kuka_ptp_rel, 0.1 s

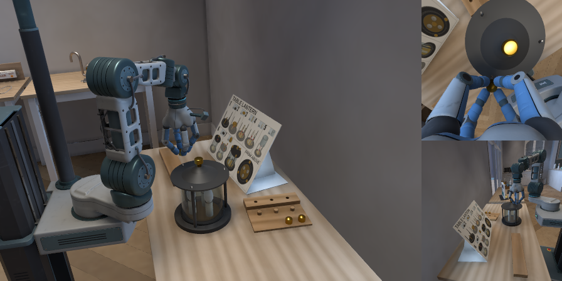R joints 40 -95 -7 118 0 69 -137, 349 128 238, 0 0 -100, -98 -21 0, 19, tips 0 -19 157, 19 0 156, 0 19 156, -19 0 157. Torso joints 591. Base. Camera 307 -974 785, 12 90 -43, 99 -15 -5

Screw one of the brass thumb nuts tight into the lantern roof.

PTP_REL {A1 -0.37, A2 -0.16, A3 0.26, A4 0.10, A5 0.92, A6 -0.19, A7 -0.73}
GRIP(4.2)
